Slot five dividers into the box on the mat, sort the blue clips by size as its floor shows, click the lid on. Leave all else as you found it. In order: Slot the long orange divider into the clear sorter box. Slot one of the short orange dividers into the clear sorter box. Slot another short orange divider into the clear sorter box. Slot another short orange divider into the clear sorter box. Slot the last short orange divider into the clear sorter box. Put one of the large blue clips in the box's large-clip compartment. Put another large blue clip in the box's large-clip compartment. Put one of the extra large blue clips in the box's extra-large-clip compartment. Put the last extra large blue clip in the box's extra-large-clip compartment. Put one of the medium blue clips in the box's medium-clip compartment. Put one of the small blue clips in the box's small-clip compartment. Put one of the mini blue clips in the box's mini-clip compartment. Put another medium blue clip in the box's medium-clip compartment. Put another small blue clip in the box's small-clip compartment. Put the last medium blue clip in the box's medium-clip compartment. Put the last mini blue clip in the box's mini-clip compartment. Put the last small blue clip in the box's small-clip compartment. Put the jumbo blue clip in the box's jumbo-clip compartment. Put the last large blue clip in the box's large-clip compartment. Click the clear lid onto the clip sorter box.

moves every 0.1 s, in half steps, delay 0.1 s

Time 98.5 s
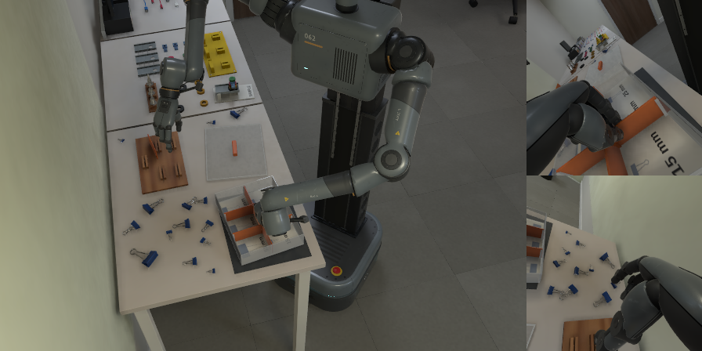C548 R422791554500600500470500405071t517494623i529600624m506563615r487540567e452696650 L501836498497599513533513407000t516460623i524447625m506447625r486457556e582751485

Ri500504499m500528502
Rm500512499
hold
Ri500501500
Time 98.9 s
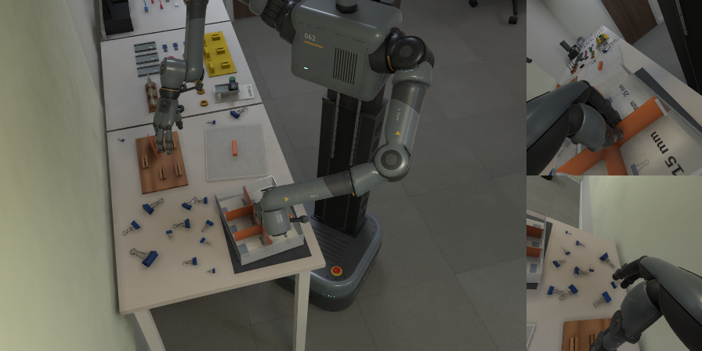C548 R422791554500600500470500405096t517487622i529605623m506604624r487540567e452696650 L501836498497599513533513407000t516460623i524447625m506447625r486457556e582751485

hold
hold
hold
hold
hold
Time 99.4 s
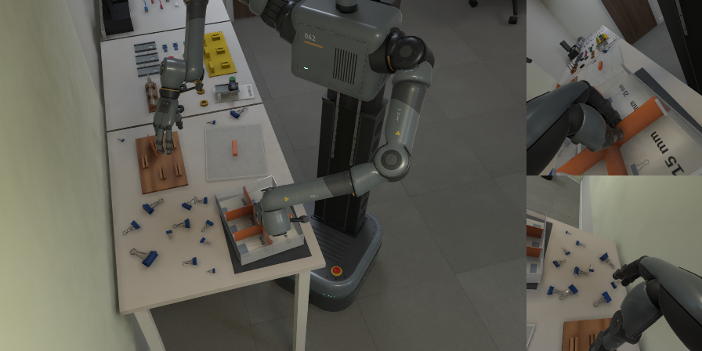C548 R422791554500600500470500405096t517487622i529606623m506607624r487540567e452696650 L501836498497599513533513407000t516460623i524447625m506447625r486457556e582751485

hold
R490510513500506500500t500511501i500496501m500494500e507518514 Lt502485494i499509497m500508496
R478520529500514500500t500517502i499490501m500489500e514536526 Lt500499500i500501500m500501500
R468528542500522500500t500517501i499489501m500487500e523554537 Lt500501500i500499500m500499500
R462534549500526500500t500514500i499488500m500487500e529566542 Lt500501500i500499500m500499500
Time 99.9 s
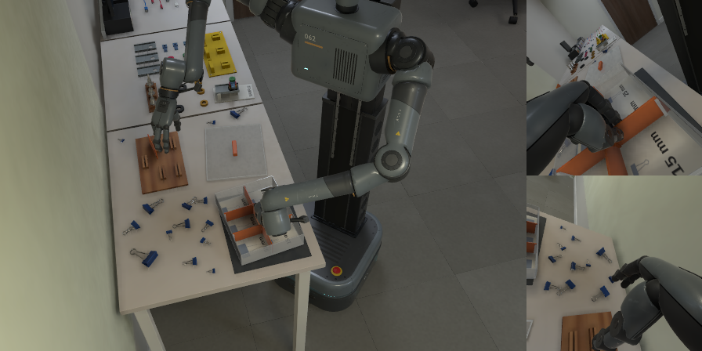C548 R418794559500600501461501408078t517502624i528597625m506597624r487540567e455702655 L501836498497599513533514407000t516462624i524445625m506446625r486457556e582751485

R462536551500528500500t500512500i499488500m500487500e534572537 Lt500502499i500498499m500498499
R462536551500528500500t500512500i499488500m500488500e532564530 Lt500502500i500498500m500497500
R462536551499528502500t500512500i499488500m500488500e528550521 Lt500508500i501491500m500491500r500501503
R462536551499528502500t500510500i499488500m500488500e526546516 Lt501507500i501493500m500492500r500501505
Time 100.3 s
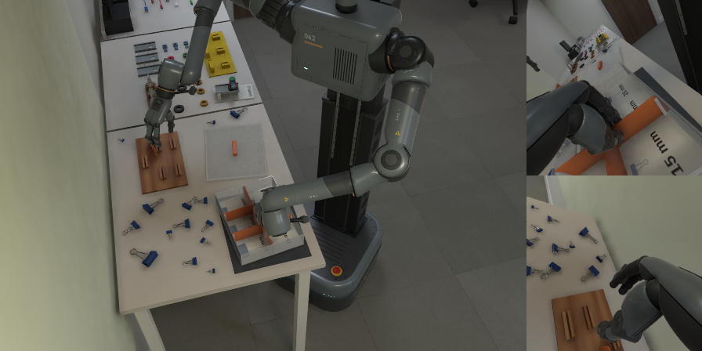C548 R410801569501600500445500417053t517514623i527584625m506584624r487540567e460713661 L501836498497599513533513407004t516464623i524443625m506444625r486457556e582751485

R461536553500528500500t500509500i499488500m500488500e525544513 Lt501504500m500495499r500501505
R461536553500528500500t500508500i499488500m500488500e526544512 L500496500i500499500m500499500r500501505
R461536553502528501500t500508500i499488500m500488500e522546505 L500484500r500501505
R462536551502528501500t501500500i500498500m500499500e523546504 L500468500r500501505
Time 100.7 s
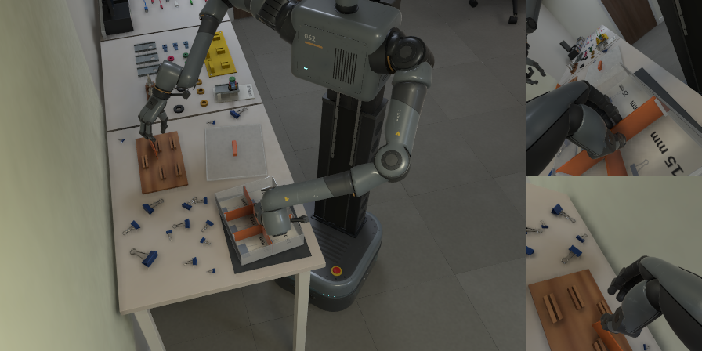C548 R400810581501600500426500432025t517526624i525568625m506567624r487540567e466725664 L501835498497599513533513407016t517469623i525437625m506437625r487459563e582750484

R462536551499528502500t501505499i500497499m500498499r500500498e522546501 L503454499
R462534549499528502500t500502500i500497500m500497500r500500501e518540499 L509444495498496499500
R468528542502524501500m500496500r500500501 L532442477498482499500e559466467
R477520531502518501500t499502500r500500501 L559446457498468499500e598460468
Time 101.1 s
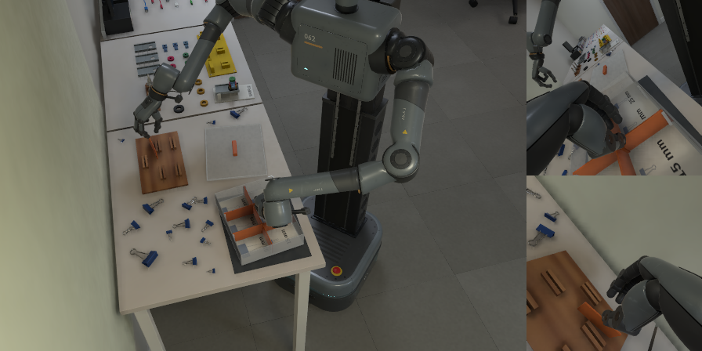C548 R393817590500600500415500447019t517529623i525564625m506564624r487540566e469732664 L502825498497599512536513408015t517469623i525437625m506437625r487459566e586747481

R488510517t500503499i500498499 L584456441498456499500e624456477
Rt500501500i500499500 L595462436499450497500
Rt500501500i500499500m500499500 L596464434499448497500
Rt500504499i500497499m500497499r500500498 L593464435499448497500
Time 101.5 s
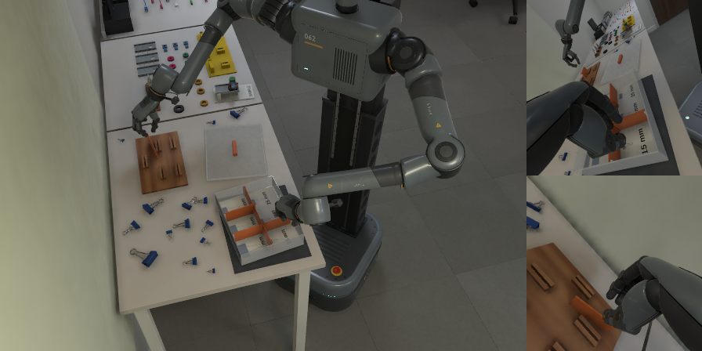C548 R391819593500600500413500451015t517531623i525562625m506563624r487540567e470735664 L523814483494599509569510428015t517469623i525437625m506437625r487459567e618735477

Rt501509498i500495499m500495499r500500497 L592464437497448497500e608436523
Rt500500501i500501500m500500501r500500501 L592466437497448497500e597428529
Rt500497501m500502501r500500502 L595466436499448497500e585422534
Rr500500502 L596466434499448497500
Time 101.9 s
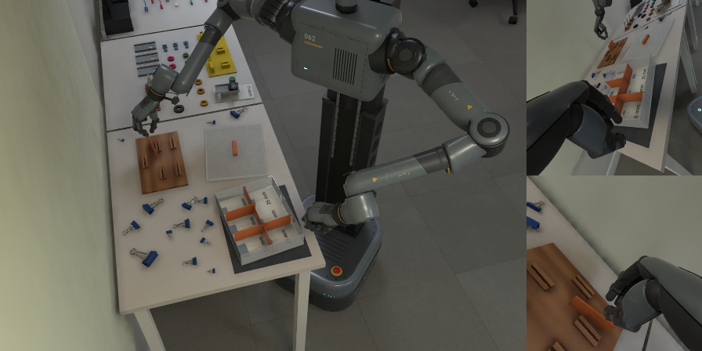C548 R390819593500600500413500451011t517534623i525561624m506561625r487540566e470735664 L543806470493600504591508460015t517469623i525437625m506437625r487459567e640719483

L593464435500446496500
L592464437500446496500
L591464434500448496500
L591464434500448496500
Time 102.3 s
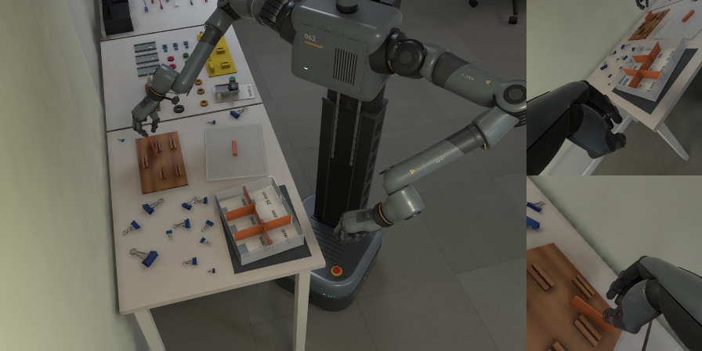C548 R391819593500600500413500451014t517531623i525562625m506562625r487540567e470735664 L562799457494600501600506494015t517469623i525437625m506437625r487459567e650707491

L593466435500448496500
L593466435500448496500
L592464432502448496500
L591464434502448495500
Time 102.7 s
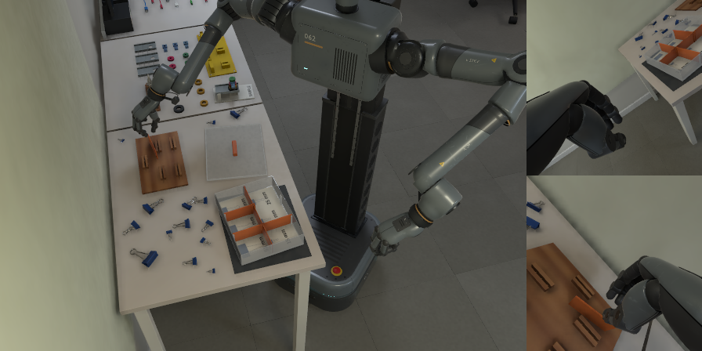C548 R391819593500600500413500451014t517531623i525562625m506562625r487540567e470735664 L582791443497600499594503533015t517469623i525437625m506437625r487459567e655692500

L585466438502452495500
L578470445502458496500
L558478458499468497500
L539486472499478497500
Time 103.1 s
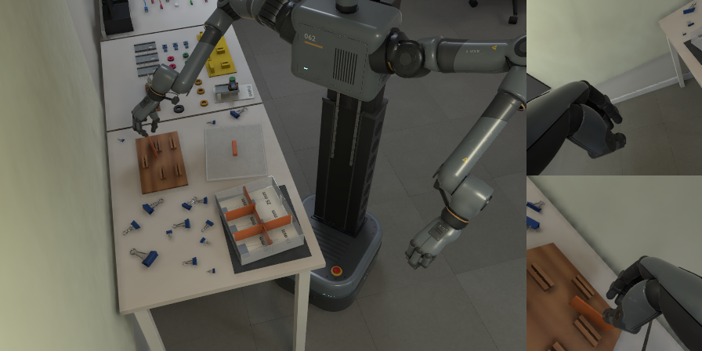C548 R391819593500600500413500451014t517531623i525562625m506562625r487540567e470735664 L600783431499600500578500563015t517469623i525437625m506437625r487459567e656684506

L519494487501490498500
hold
hold
hold
R500516500500502500500
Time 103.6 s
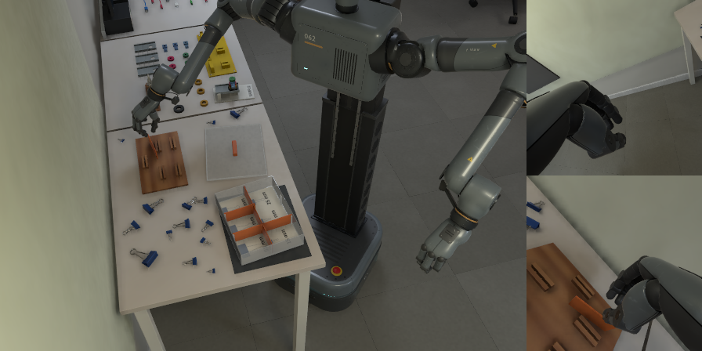C548 R391819593500600500413500451014t517531623i525562625m506562625r487540567e470735664 L604782428500600500573500568015t517469623i525437625m506437625r487459567e656683507

R500534500
R501544498
R499542497
R500538500
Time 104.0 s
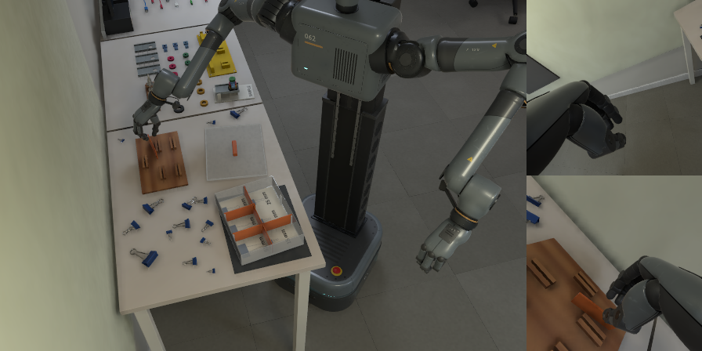C548 R391826593500600500412500452014t517531623i525562625m506562625r487540567e471741661 L604782429500600500573500568015t517469623i525437625m506437625r487459567e656683507

R501532503
R500526500
R502524501
R500514500
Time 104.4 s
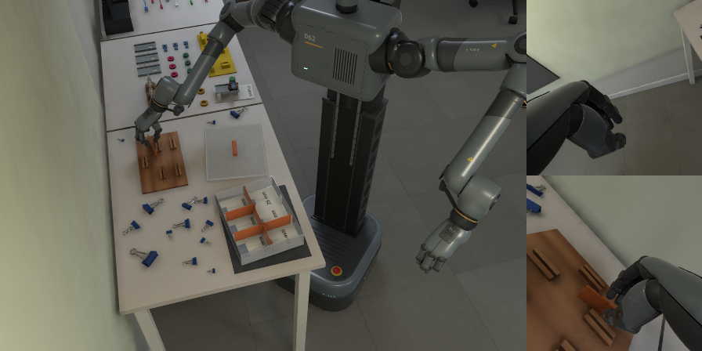C548 R390833593500600500412500452014t517531623i525562625m506562625r487540567e472746659 L604782429500600500574500568015t517469623i525437625m506437625r487459567e656683507

hold
hold
hold
Rt500504500i500495500m500495500
hold
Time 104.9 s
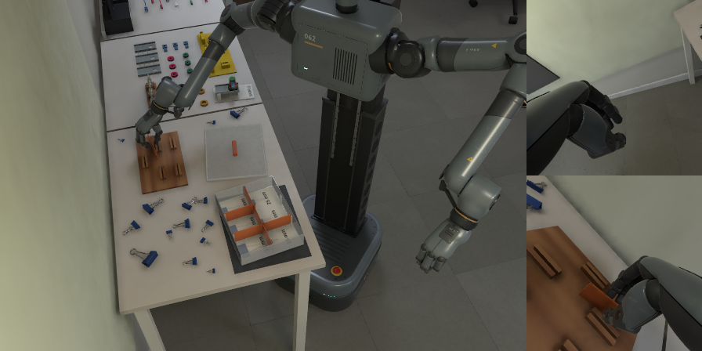C548 R390834593500600500412500452013t517532623i525562625m506562625r487540567e472746659 L604782429500600500574500568015t517469623i525437625m506437625r487459567e656683507

Rt500504500m500495500
Rt500504500i500495500m500495500
Ri500495500m500495500
Rt500504500i500495500m500495500
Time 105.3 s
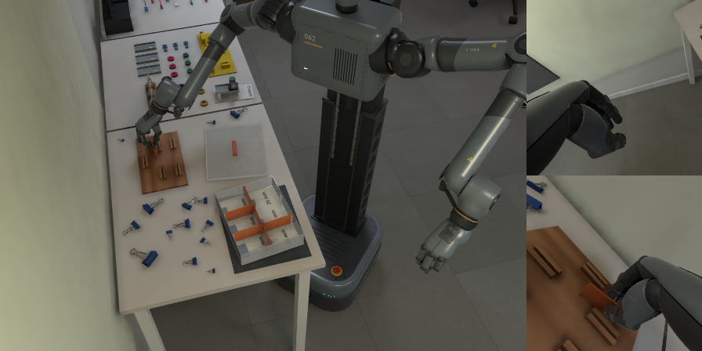C548 R390834593500600500412500452002t517537623i524555625m506555625r487540567e472746659 L604782429500600500574500568015t517469623i525437625m506437625r487459567e656683507

Rt500502501i500496500m500496500
Rt501509497i500495498m500496497r500500499
Rt502520491i499491495m500492494r500500497
Rt504528486i499487493m500488492
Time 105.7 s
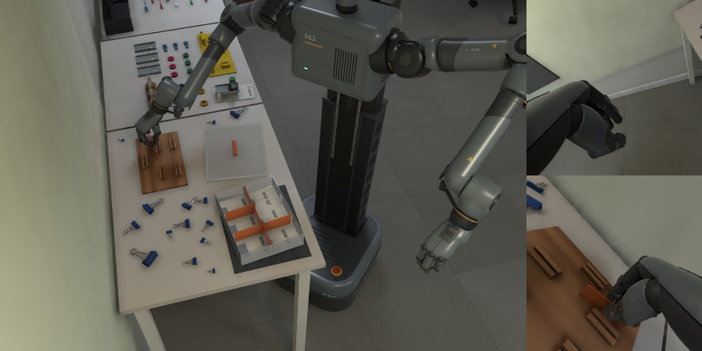C548 R390834593500600500412500452000t517538623i524553625m506553624r487540566e472746659 L604782429500600500574500568015t517469623i525437625m506437625r487459567e656683507

R500492500r500500497
R500478500t504525489i499485494r500500497
R500458500r500500497
R501440498r500500497
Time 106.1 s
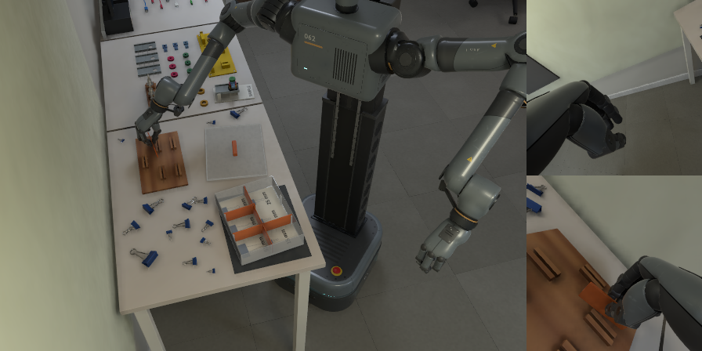C548 R390829593500600500412500452000t517540623i524554625m506553624r487540562e472743660 L604782429500600500574500568015t517469623i525437625m506437625r487459567e656683507

R519440487500492500500
R546450470499482502500m500488494r500500497
R572468453499472502500
R588484441499464502500
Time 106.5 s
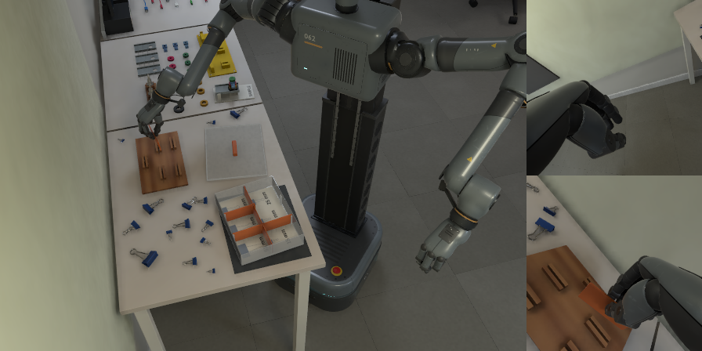C548 R400819587499600500419499442000t517540623i524554625m506552624r487541559e473735665 L603782429500600500574500568015t517469623i525437625m506437625r487459567e656683507

R598496435500460500500r500501498
R598500435500458500500e497486503
R599502433499458502500e492490499
R600502434499460502500r500502499
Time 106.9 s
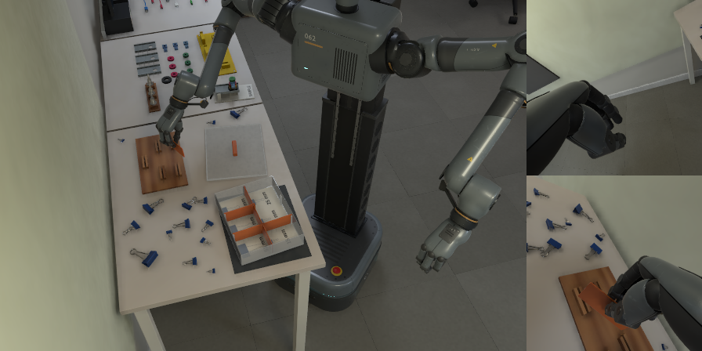C548 R418818575497600500437498422000t517539623i524554625m506552624r487541557e474733666 L604782429500600500574500568015t517469623i525437625m506437625r487459567e656683507

R600500434498460499500
R600500434498458499500
R600500434497458501500
R601500432497460501500
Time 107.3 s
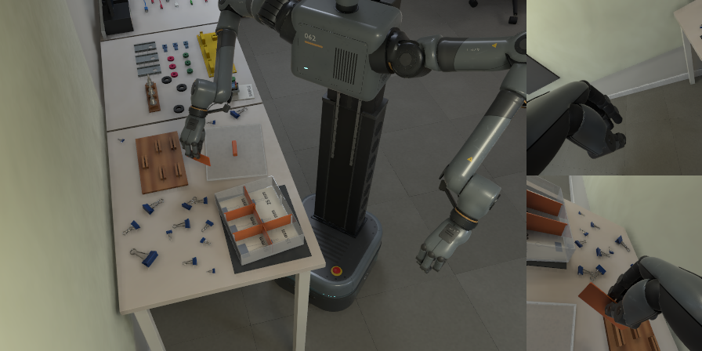C548 R443818559496600498467497406000t517539623i524554625m506552624r486543556e470734663 L604782429500600500574500568015t517469623i525437625m506437625r487459567e656683507

R600500434498460499500
R600500434498458499500
R599500433498458499500
R599500433498460499500
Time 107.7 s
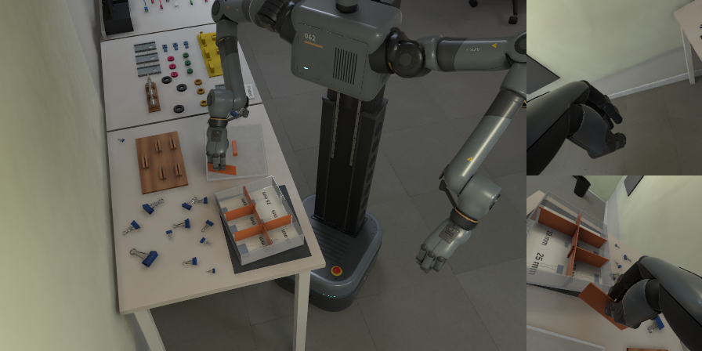C548 R465818545496600496497495400000t517539623i524554625m506552624r486543556e463740655 L604782429500600500574500568015t517469623i525437625m506437625r487459567e656683507

R600500434498460499500
R600500434496458498500
R597500436496460498500
R589500439498464499500
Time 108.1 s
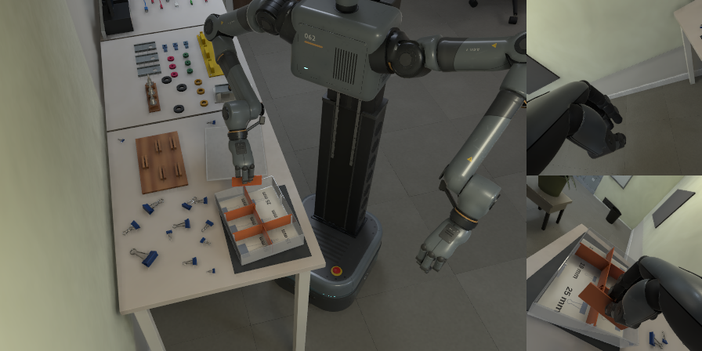C548 R487818532498600493527494404000t517539623i524554625m506552624r486543556e457750641 L604782429500600500574500568015t517469623i525437625m506437625r487459567e656683507

R573500450498470499500
R551500466498478499500
R528500482498488499500
R512500492
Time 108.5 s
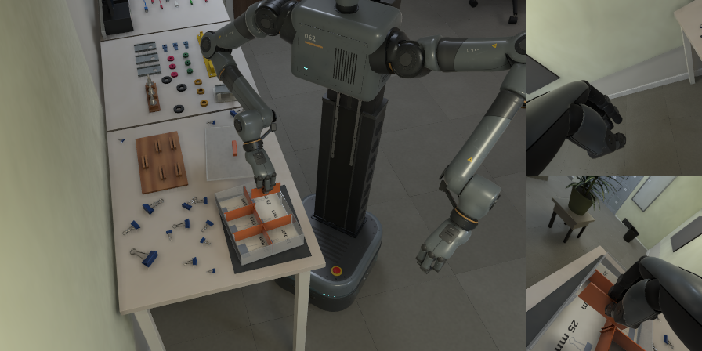C548 R499818524499600492543493410000t517539623i524554625m506552624r486543556e456756630 L604782428500600500573500568015t517469623i525437625m506437625r487459567e656683507

hold
hold
hold
R496508500497498497500
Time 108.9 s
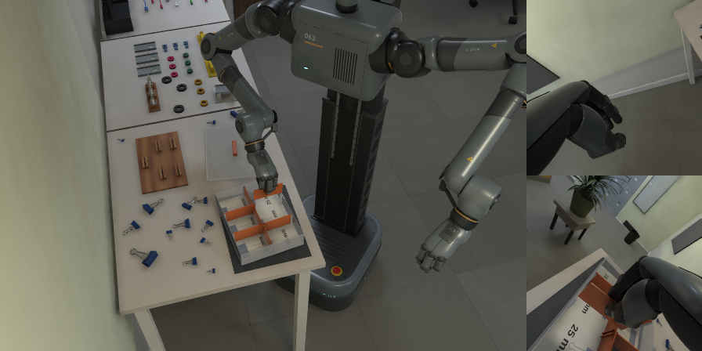C548 R499818523499600491543493410000t517539623i524554625m506552624r486543556e456756630 L604782429500600500574500568015t517469623i525437625m506437625r487459567e656683507

R491516500494498495500
R493516501
R497512501
R502512501498500499500
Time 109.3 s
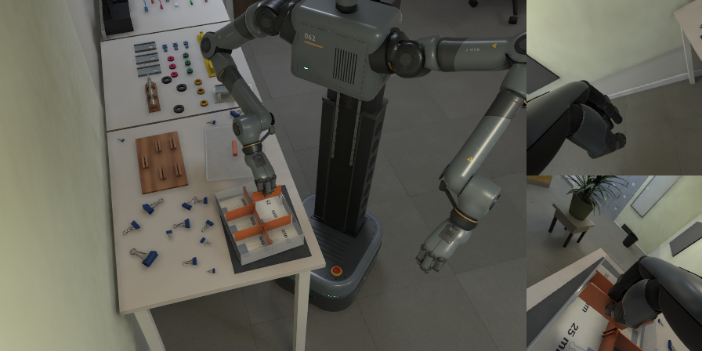C548 R498821523502599489544489411000t517539623i524554625m506552624r486543556e456756631 L603782429500600500574500568015t517469623i525437625m506437625r487459567e656683507

R504512502
R500516500502500496500i499485493m500489494
R496518498503500493500
R496512498
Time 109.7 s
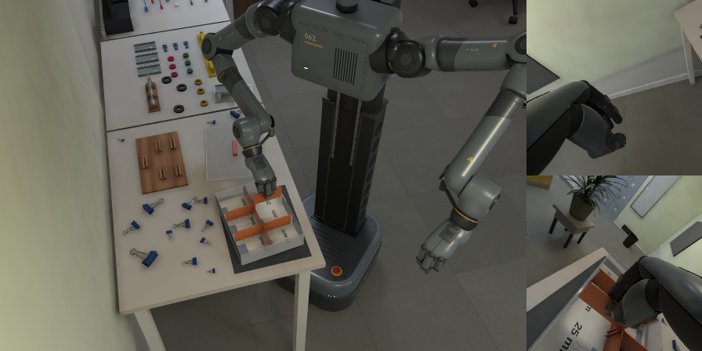C548 R498824523504599489543488411000t517539623i524553625m506552624r486543556e456757631 L604782429500600500574500568015t517469623i525437625m506437625r487459567e656683507

hold
hold
R498518499501500498500
R498534499
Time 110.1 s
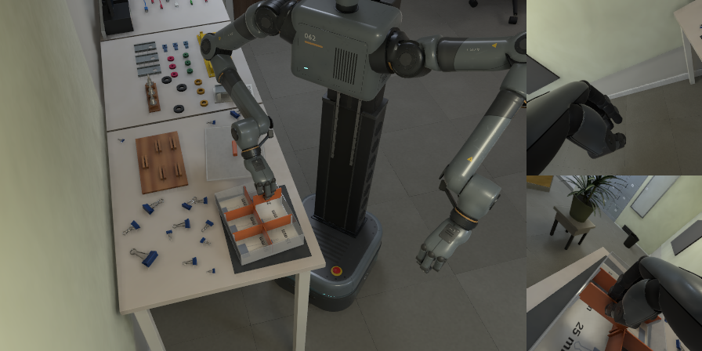C548 R498826523506599489543488411000t517539623i524553624m506552624r486543556e456757630 L604782429500600500574500568015t517469623i525437625m506437625r487459567e656683507

R498546499
R500548500
R500542500
R499532502
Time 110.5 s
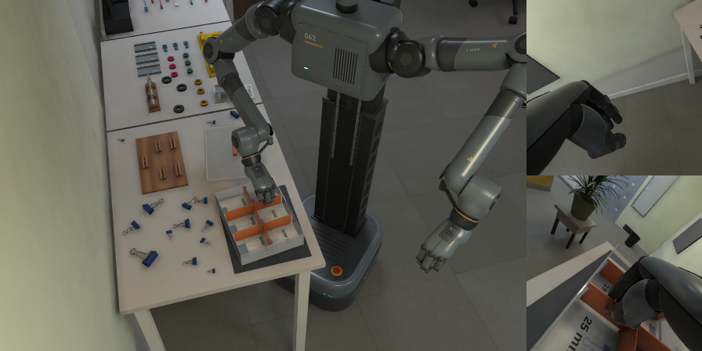C548 R498835523506599489543488411000t517539623i524553624m506552624r486543556e458760629 L604782429500600500574500568015t517469623i525437625m506437625r487459567e656683507

R499520502
R497516501
R497508501
R497502501
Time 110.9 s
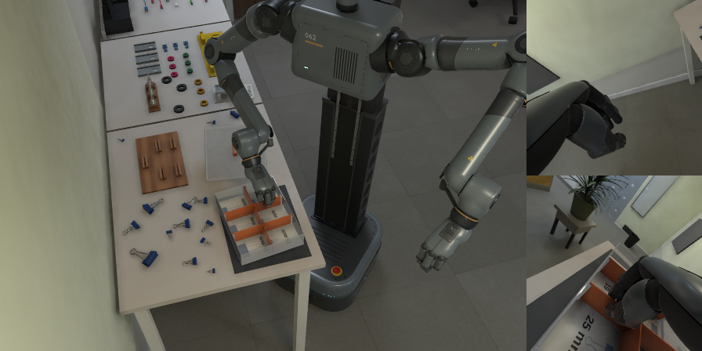C548 R498835523506599489543487411000t517539623i524553624m506552624r486543556e458760628 L604782429500600500574500568015t517469623i525437625m506437625r487459567e656683507

Ri499486494m500488493
R499502502
hold
hold
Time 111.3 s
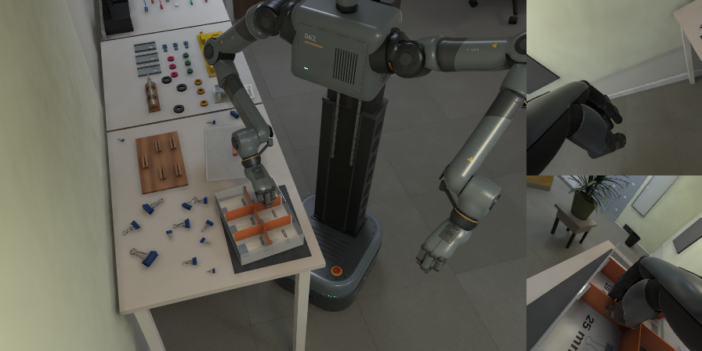C548 R498835523506599490543488411000t517539623i524554625m506552624r486543556e458760629 L604782429500600500573500568015t517469623i525437625m506437625r487459567e656683507

Rt502519492i499489495m500491495
Rt501507498i500496499m500497499
Rt500499500i500501500m500501500
Rt500499500i500501500m500501500
Rt500498500i500502500m500502500
Rt500498500i500502500m500502500
Rt500494500i501508500m500507500r500499502
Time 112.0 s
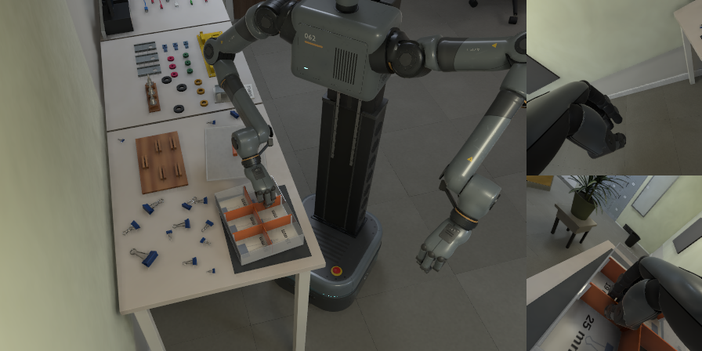C548 R498835523506599490543488411002t517537623i524556625m506555624r486543556e458760629 L604782429500600500574500568015t517469623i525437625m506437625r487459567e656683507

Rt500494500i501507500m500507500r500499505
Rt500496500i500505500r500499505
Rr500499505
R500498500r500499505
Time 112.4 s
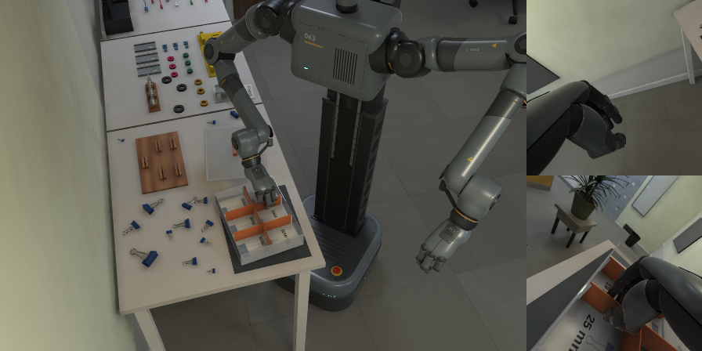C548 R498835523506599490543488411014t517532623i525563625m506562624r487542561e458760629 L604782429500600500574500568015t517469623i525437625m506437625r487459567e656683507

R500488500r500499505
R498474499r500499504
R500462500
R500458500
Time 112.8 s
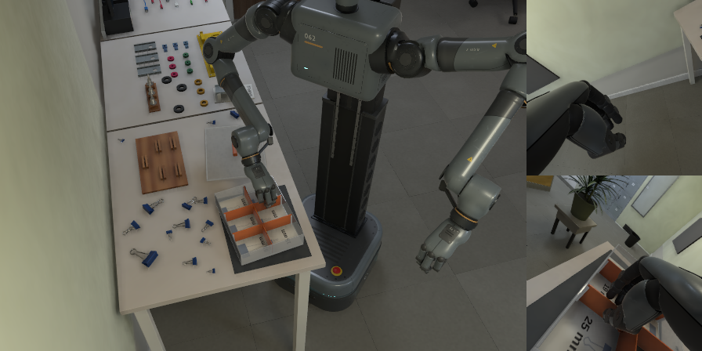C548 R498831523506599490543488411014t517531623i525563625m506562624r487541566e457758629 L604782429500600500574500568015t517469623i525437625m506437625r487459567e656683507

R500462500
R498470499
R501482498
hold
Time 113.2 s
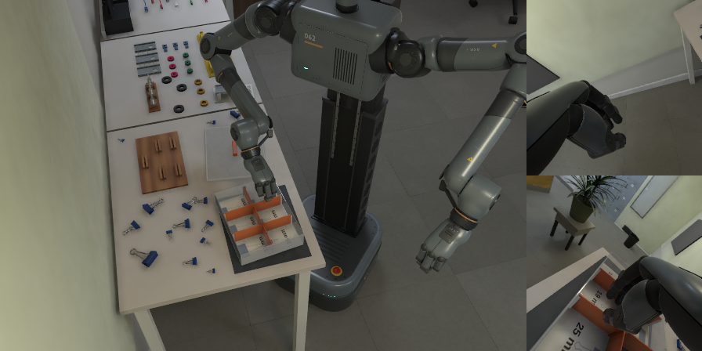C548 R498824523506599490543488411014t517531623i525563625m506562624r487540567e455755630 L604782429500600500574500568015t517469623i525437625m506437625r487459567e656683507

R500500500
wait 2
Rt500495502i501506502m500497498
Rt500482503i502520503m500487486
Rt500467501i503533501m500480468
